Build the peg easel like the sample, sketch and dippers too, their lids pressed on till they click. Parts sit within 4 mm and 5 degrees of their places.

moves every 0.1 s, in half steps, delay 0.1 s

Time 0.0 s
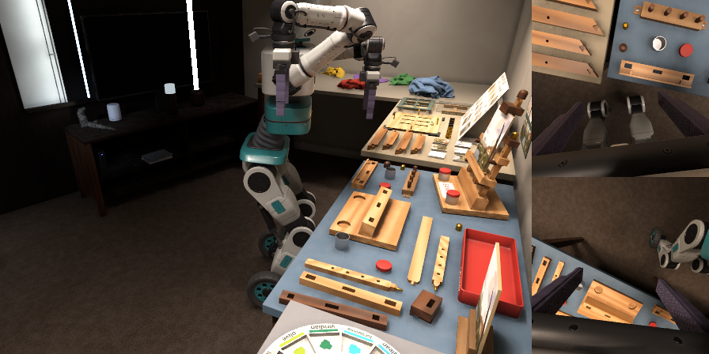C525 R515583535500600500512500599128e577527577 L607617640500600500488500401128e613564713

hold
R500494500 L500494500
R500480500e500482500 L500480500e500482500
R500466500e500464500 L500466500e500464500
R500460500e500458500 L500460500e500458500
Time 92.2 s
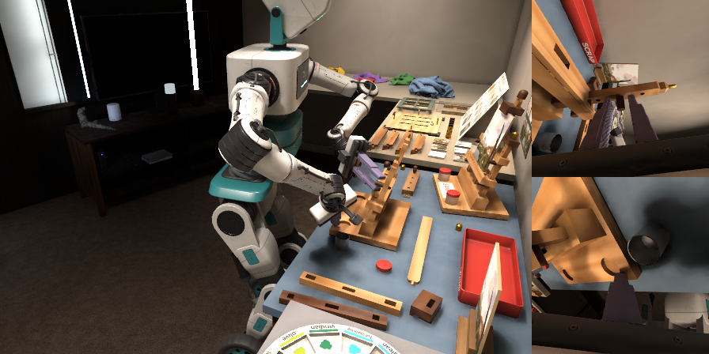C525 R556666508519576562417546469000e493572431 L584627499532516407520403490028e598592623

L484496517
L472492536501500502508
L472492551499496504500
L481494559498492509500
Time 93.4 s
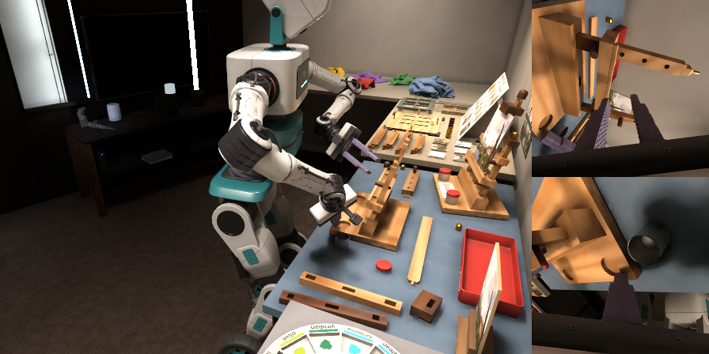C525 R556666508519576562417546469000e493572431 L591631540553525419557419512036e587595660

L544520573493476529500e473476561
L546518571493476529500
L550520571493476529500
L554520570493476529500
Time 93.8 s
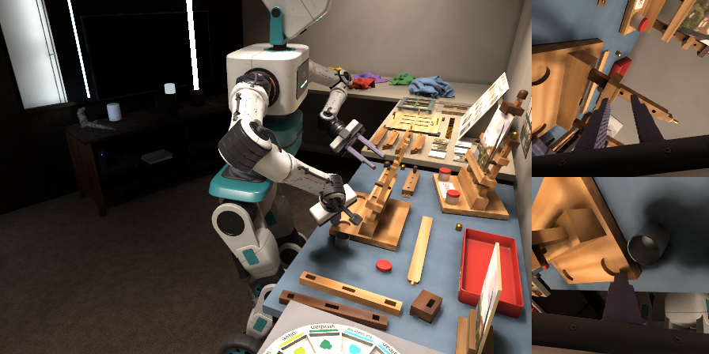C525 R556666508519576562417546469000e493572431 L601635556560534428570435528036e580589673

L557518567493476527500
L559518565493478529500
L561520565495478528500
L565520563495476528500
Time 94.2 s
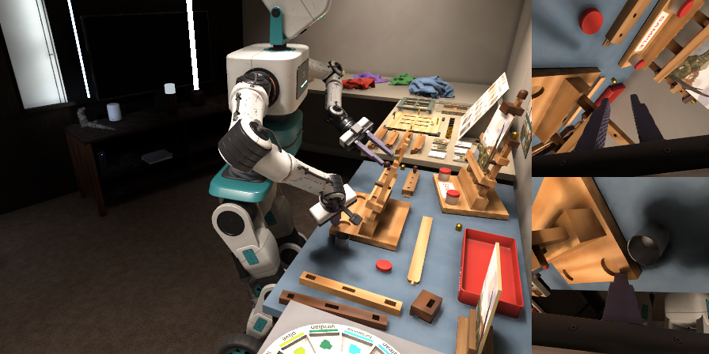C525 R556666508519576562417546469000e493572431 L614639571564544437576453544036e573582683

L566520563493476529500
L568520562493476529500
L570520560493476529500
L571520558493476529500
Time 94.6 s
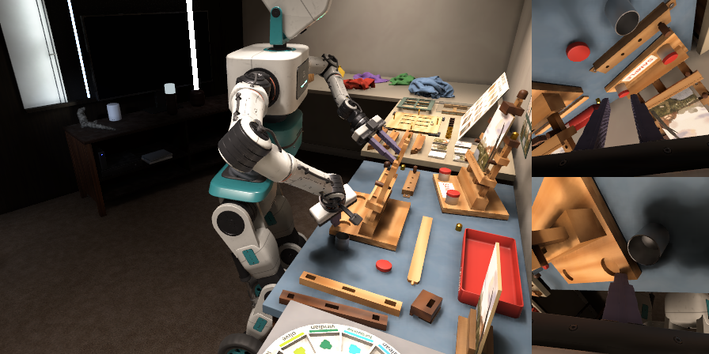C525 R556666508519576562417546469000e493572431 L629643585564555446575473560036e569576688

L571520558495476528500
L572522560495476528500e511474495
L569522558493476529500
L566522555493478529500
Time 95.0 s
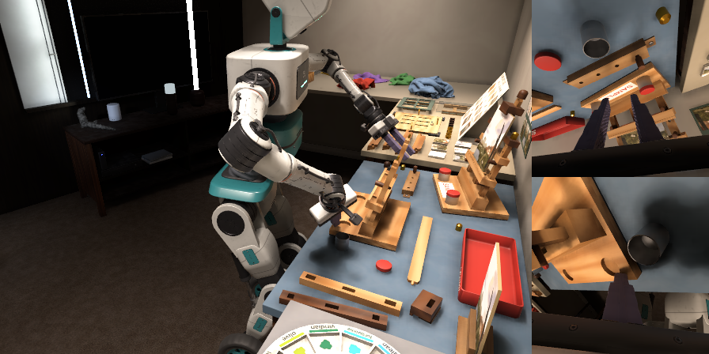C525 R556666508519576562417546469000e493572431 L644647598560565454566492574036e570570687

L548532539495484522500
L528538521499490511500
L511528510501494504500
L503510503501498502500
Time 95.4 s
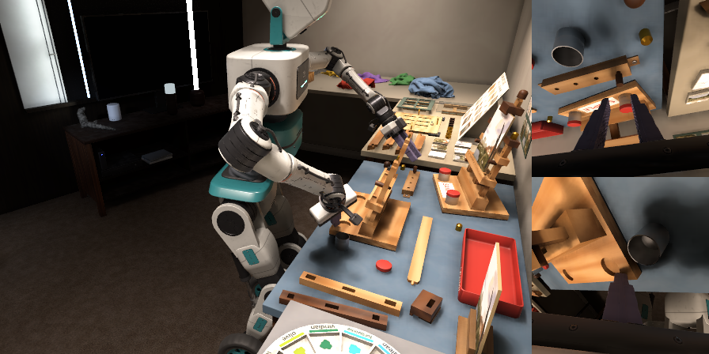C525 R556666508519576562417546469000e493572431 L651654604557570457560500580036e574569685

hold
hold
L501516498
L501532498
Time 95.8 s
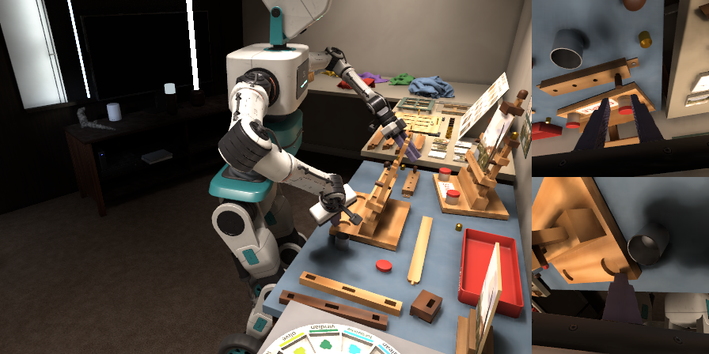C525 R556666508519576562417546469000e493572431 L651655604556571457560500580036e574570685

L499536498
L499532498
L502528499
L499526498
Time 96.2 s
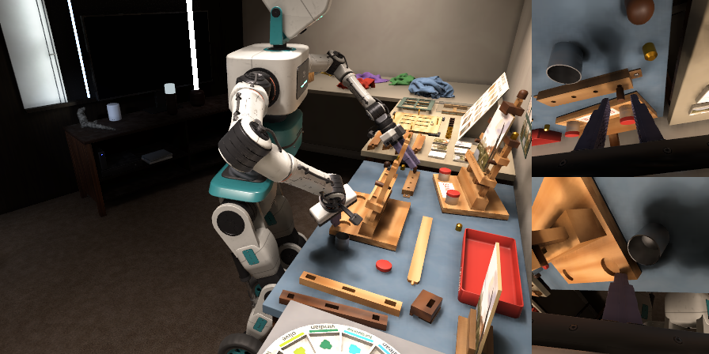C525 R556666508519576562417546469000e493572431 L651663604556571457560500580036e575574683

L499516498
hold
L502500499
L502500499502500499464
hold
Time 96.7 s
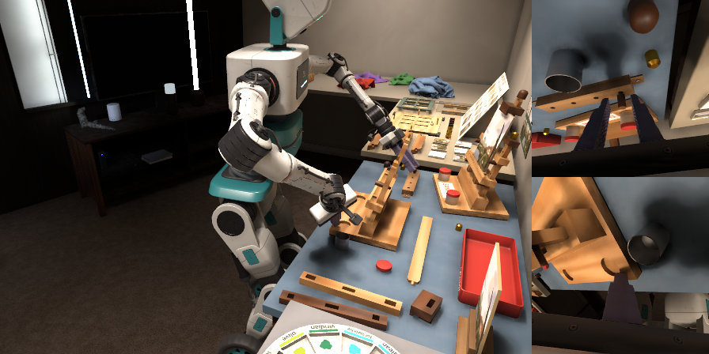C525 R556666508519576562417546469000e493572431 L651664604556571457560500580036e575575683

hold
hold
hold
hold
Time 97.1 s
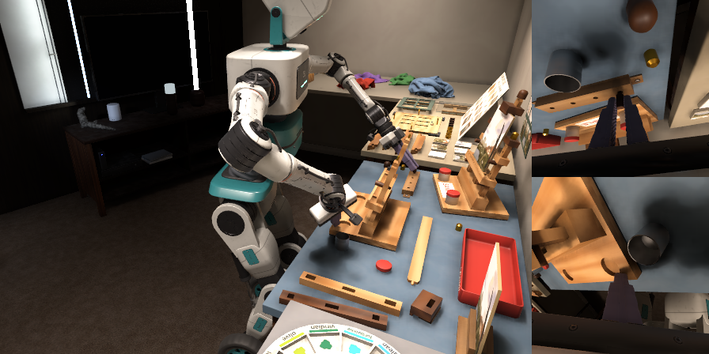C525 R556666508519576562417546469000e493572431 L651664604557571458560499580013e575575683

L501498498
L501476498
L499450496
L491434490498504494500
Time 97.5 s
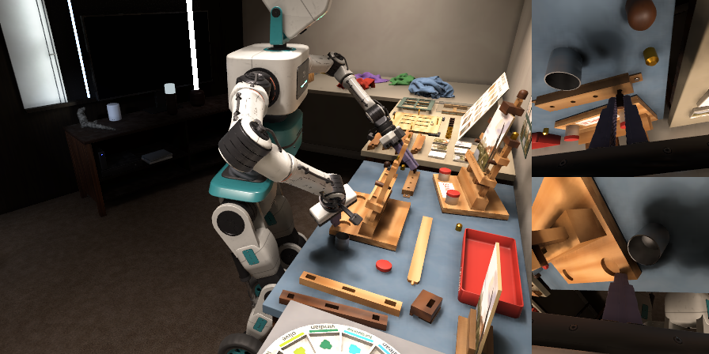C525 R556666508519576562417546469000e493572431 L651660604557571458560499580013e574572684

L485430483499508488500
L473442470501512479500
L464456458501516471500
L460462453498516468500
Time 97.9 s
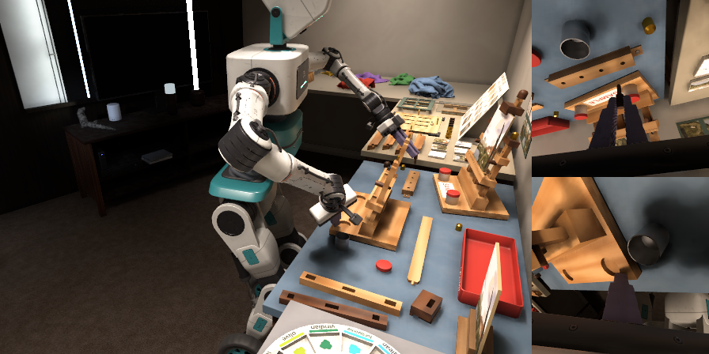C525 R556666508519576562417546469000e493572431 L646646599562563453565492575013e569571688

L459462453497518466500
L456462452497518466500
L456464452498518468500
L458466451499518467500
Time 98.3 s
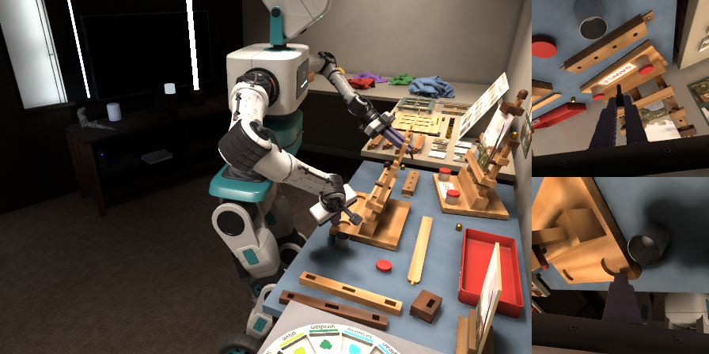C525 R556666508519576562417546469000e493572431 L635636587570543443571473565013e565576690

L457468449499518465500
L456472450499518465500
L454474450498520468500
L452478451498520468500
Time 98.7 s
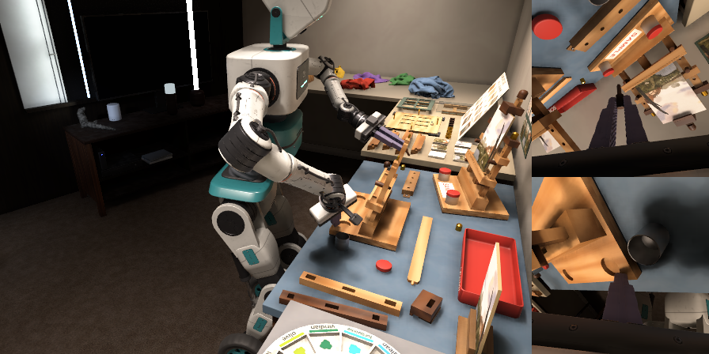C525 R556666508519576562417546469000e493572431 L626630578570527434570457557013e565581689

L452480453499518465500e512526484
L452484451499518465500e516528481
L452488453499518467500e515530479
L452492453499518467500
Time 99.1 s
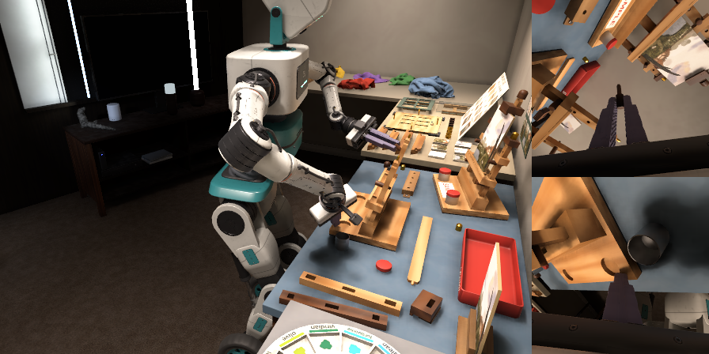C525 R556666508519576562417546469000e493572431 L615626568565508424564440548013e568588685

L452494453499518467500
L450496453499518467500
L448498454499518467500
L450498453499518467500
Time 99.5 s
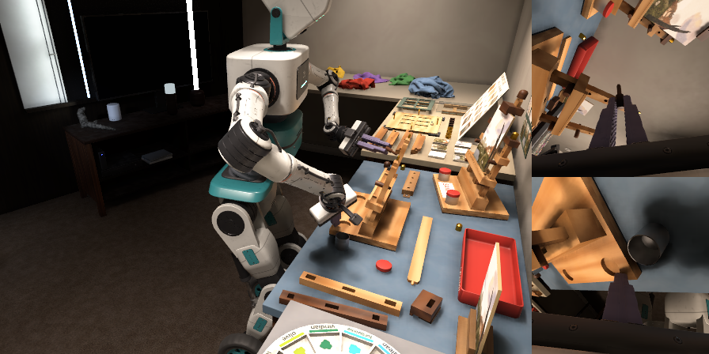C525 R556666508519576562417546469000e493572431 L604625557554492416553425541013e571596679

L457498454498518469500
L484502457498514478500
L511508464501508487500
L517506479
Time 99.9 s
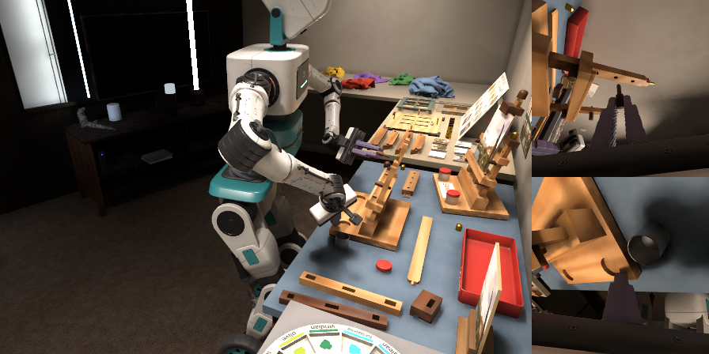C525 R556666508519576562417546469000e493572431 L597625548542481411541416537013e575601672

hold
hold
hold
L508506498500502500500
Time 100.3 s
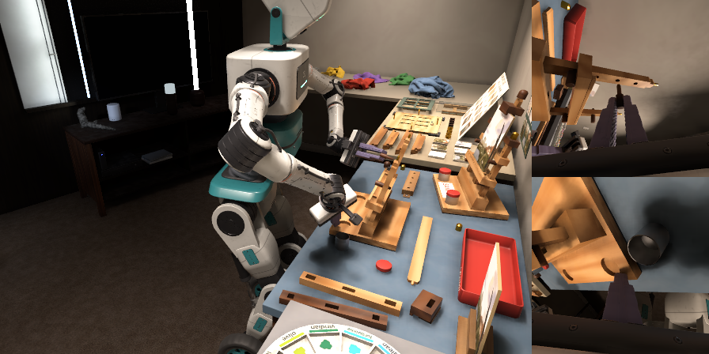C525 R556666508519576562417546469000e493572431 L599625546541482411540416536013e575601672

L515508496
L517506493
L517506493e510498489
L519506493501498502500
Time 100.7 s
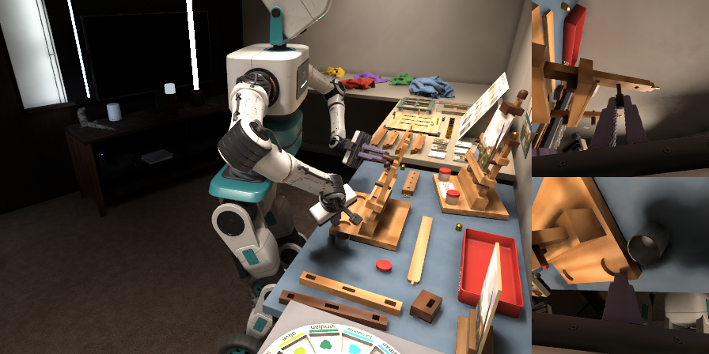C525 R556666508519576562417546469000e493572431 L601626545540481410540416536013e577601670

L521506492
L525508491502496501500
L527508491
L525508491
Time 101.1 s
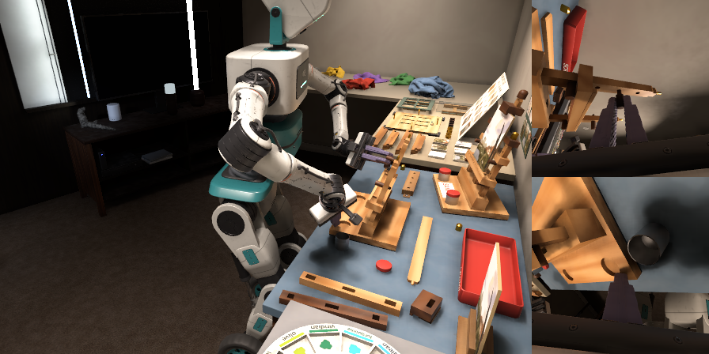C525 R556666508519576562417546469000e493572431 L604627544541482411540416536013e578601668

L523508492
L519508495
L519508495
hold
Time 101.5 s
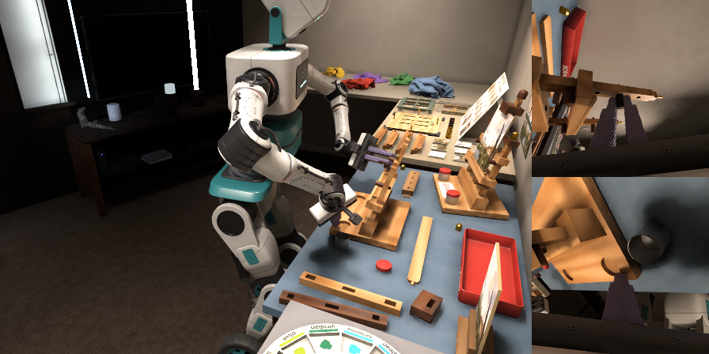C525 R556666508519576561417546469000e493572431 L605627543540481410540416536012e578601668

hold
R500510500 L512506499
R498502501501500502500 L506504500503496503515
R498500501 L505504503
hold
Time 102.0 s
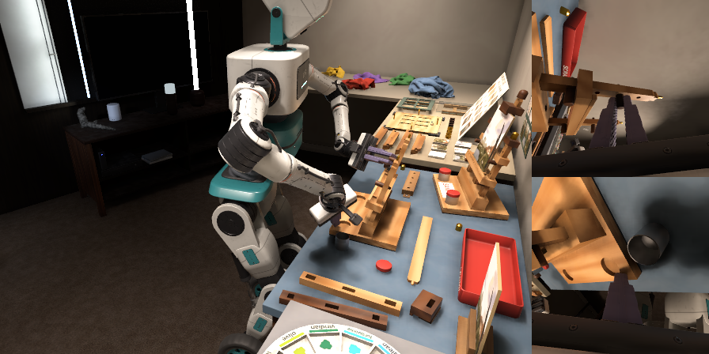C525 R556666508519576562417546469000e493572431 L606627543541482411541416536012e578601668

hold
L502502499500498500500
hold
R500496500 L497502503
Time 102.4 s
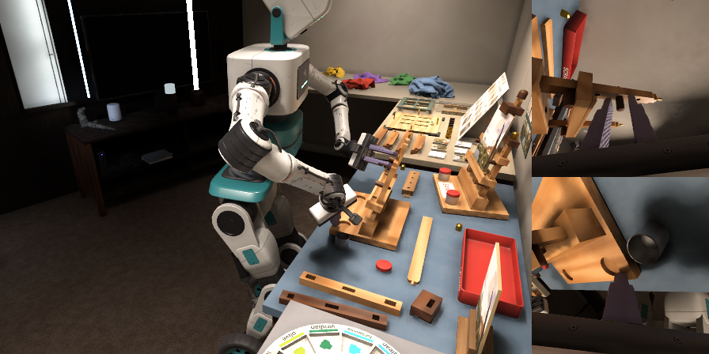C525 R556666508519576562417546469000e493572431 L606627543542482411540416536027e578601668

R502476499 L482502519
R501454496498500501540 L468500535
R497448474492492502540 L471500545503498503500
R497452443486484504540 L488502549505494509500
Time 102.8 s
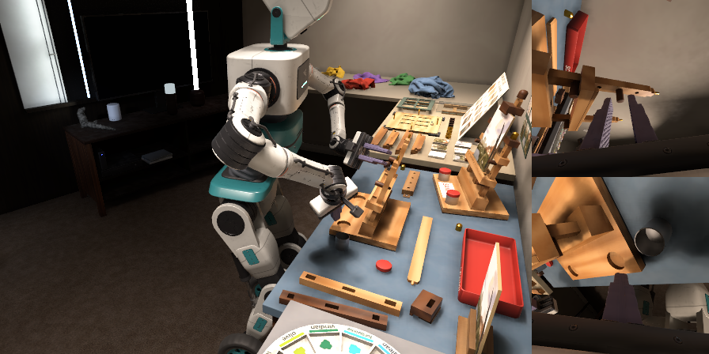C525 R556658506517578560417544466010e488569431 L601627550543484411541416535027e574599674

R496462416483478507540 L528508544509490518500e486466535
R494472400479474508520 L562510539513486526500e495458528
R496480393477472508500 L575512540514484527500
R496486391477470508500 L570514545514484529500
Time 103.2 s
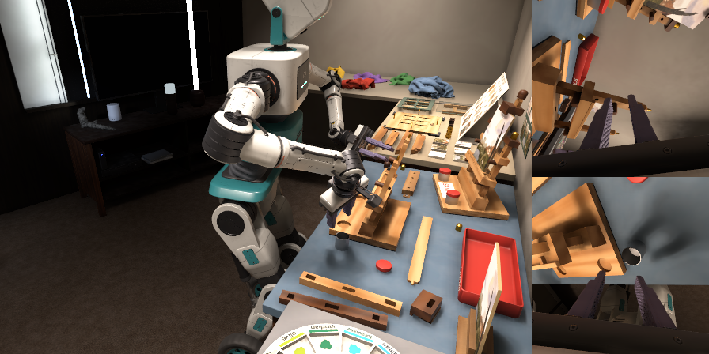C525 R555650485503587549424534445051e485567431 L612629560553500415552421533027e571591681

R493496390475470509500 L555514552516484529500
R493508390475470509500 L540512558516482529500
R497518389475470509500e534492497 L528512565516482529500
R497524389475472509500 L515514573516482529500
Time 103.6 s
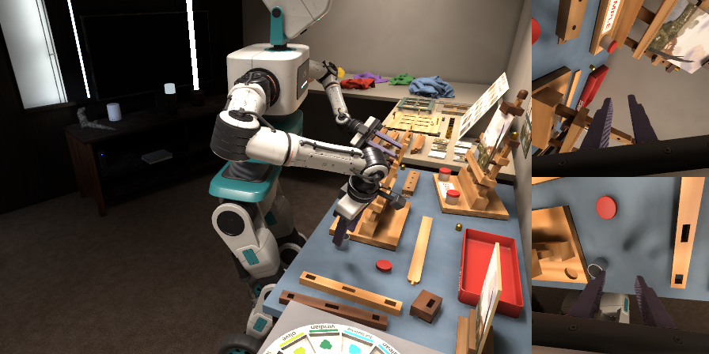C525 R553651460488594532437518425051e490566430 L621632572561522424565431531027e566581688

R497530389475472509500 L504514578514482529500
R497536395477472508500 L496514578514484527500
R498542424483480505500 L494510564513488524500
R499544457488488503500e527502499 L496508547509490518500
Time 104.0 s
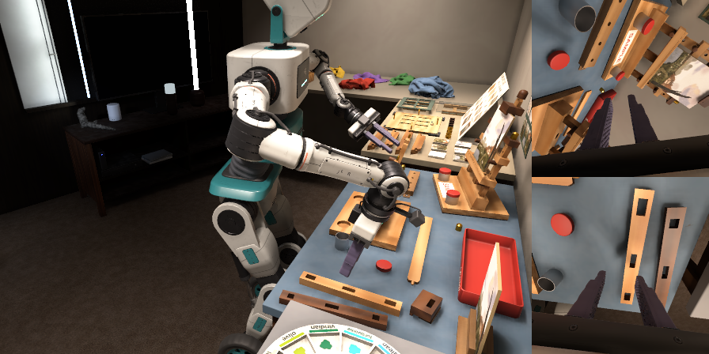C525 R553658439478596515452503413051e497567430 L621634588563542435574441533027e556571695

R499530482 L497506526
hold
hold
hold
